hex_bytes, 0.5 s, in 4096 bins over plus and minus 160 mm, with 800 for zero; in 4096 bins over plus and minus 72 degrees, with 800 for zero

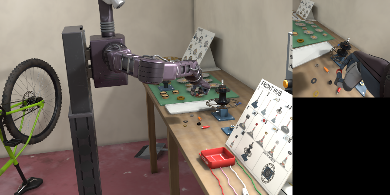R 200 522 1624, -19 93 32, 86 -1 51, 5, tips 15 25 91, 16 48 92, 5 37 56, -9 35 50, -18 34 45. Base. Camera 673, -2 30 95, 100 6 0

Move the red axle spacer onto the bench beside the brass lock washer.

5AC60CD0D800800800FFF7FB7F38028008008008008008008008008007FE805806800800800
